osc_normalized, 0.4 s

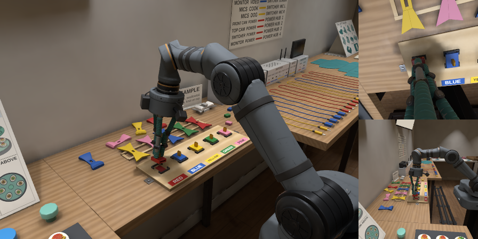R 526 145 922, 7 16 -98, 51 -85 -11, 7. Base. Camera -52 613 1383, 65 -63 -43, -69 -72 0

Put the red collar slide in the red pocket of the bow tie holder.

[-0.035, 0.005, -0.021, -0.001, 0.009, 0.008, 0.90, 0.000, 0.000, 0.000]
